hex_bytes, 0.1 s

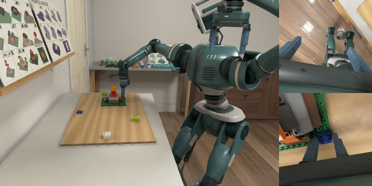R -101 472 1481, -1 100 1, -12 -1 99, 34. L 307 73 801, 0 100 0, -58 0 82, 110. Base. Camera 1310, 1 29 96, 100 -3 0

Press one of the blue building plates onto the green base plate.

800800800800800800A43800800800800800800000800800800
